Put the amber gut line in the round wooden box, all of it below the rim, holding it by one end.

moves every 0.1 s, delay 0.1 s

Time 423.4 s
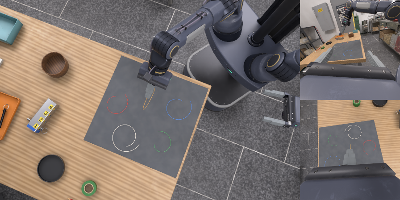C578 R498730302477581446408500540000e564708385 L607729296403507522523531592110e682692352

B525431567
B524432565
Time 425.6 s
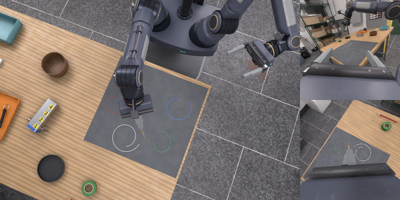C578 R491729274512581443402500479000e497708381 L583729334408507461465531589110e611692423

hold
hold
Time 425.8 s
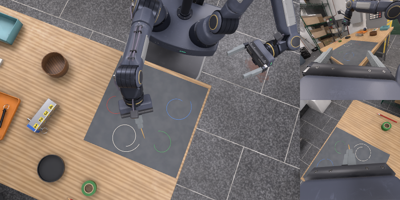C578 R491730274512581443402500479000e497708381 L583729334408507461465531589110e611692423

hold
hold
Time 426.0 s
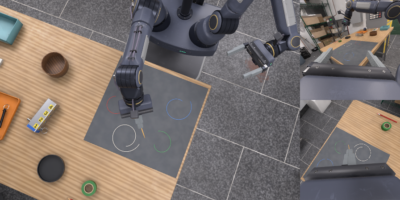C578 R491730274512581443402500479000e497708381 L583729334408507461465531589110e611692423

R494499505500501500500
R488499510500503500500
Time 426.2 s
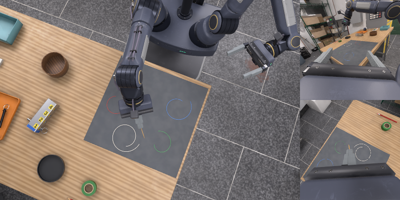C578 R491730274512581443402500479000e497708381 L583729334408507461465531589110e611692423

R478499517501505500500
R469499523501507500500
